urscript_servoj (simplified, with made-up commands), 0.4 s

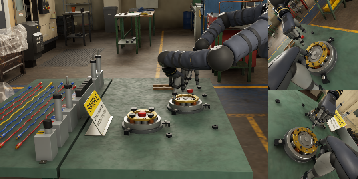R joints 79 39 -107 111 60 -31 18, 456 -27 953, 3 6 -100, 40 91 7, 67, tips 17 -8 124, 15 104 124, 6 43 74, -10 40 66, -21 39 60. L joints 58 49 -72 91 107 -65 -70, 482 167 953, -1 -6 -100, 16 98 -6, 71, tips 15 12 123, 16 -104 124, 7 -44 74, -10 -41 66, -22 -39 59. Torso joints 803. Base. Camera 148 1788 1435, 31 -91 -27, -95 -32 -3
right: servoj([1.3712, 0.6865, -1.8601, 1.9370, 1.0443, -0.5477, 0.3125])
right: rq_move(78)
right: set_thumb([0.017, -0.008, 0.124])
right: set_index([0.015, 0.104, 0.124])
right: set_middle([0.006, 0.043, 0.074])
right: set_ring([-0.010, 0.040, 0.066])
right: set_little([-0.021, 0.039, 0.060])
left: servoj([1.0082, 0.8571, -1.2616, 1.5890, 1.8746, -1.1365, -1.2297])
left: rq_move(67)
left: set_thumb([0.015, 0.012, 0.123])
left: set_index([0.016, -0.104, 0.124])
left: set_middle([0.007, -0.044, 0.074])
left: set_ring([-0.010, -0.041, 0.066])
left: set_little([-0.022, -0.039, 0.059])
set_torso([0.803])
set_base([0.000, 0.000, 0.0000])

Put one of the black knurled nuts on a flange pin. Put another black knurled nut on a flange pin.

right: servoj([1.3755, 0.7170, -1.8667, 1.9499, 1.0547, -0.5385, 0.2935])
right: rq_move(70)
right: set_thumb([0.015, -0.008, 0.124])
right: set_index([0.015, 0.101, 0.125])
right: set_middle([0.006, 0.044, 0.074])
left: servoj([0.9929, 0.8983, -1.2593, 1.6384, 1.8640, -1.1069, -1.1921])
left: rq_move(75)
left: set_thumb([0.015, 0.005, 0.124])
left: set_index([0.016, -0.101, 0.125])
left: set_little([-0.021, -0.038, 0.059])
set_base([0.000, 0.000, -0.0005])
